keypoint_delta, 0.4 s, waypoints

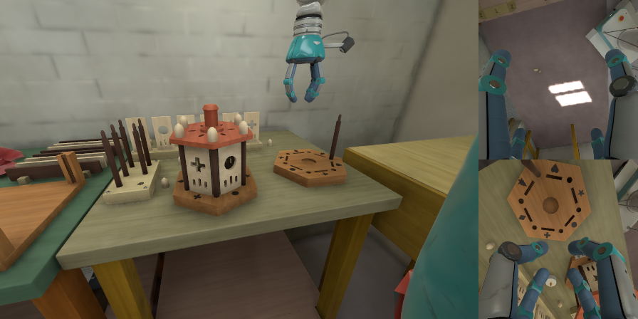R 153 53 489, 2 100 -4, -82 -1 -57, 36, tips 0 -25 123, 25 0 123, 0 25 123, -25 0 123. L -546 -82 -157, -1 100 0, 70 1 71, 126, tips 0 73 123, 73 0 123, 0 -73 123, -73 0 123. Base. Head -45 24. Camera 257, 0 42 91, 100 1 0

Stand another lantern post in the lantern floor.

R357498475490501504507500498t500500500i500500499m500500500r500500499 L499500500 B500500500 E500500
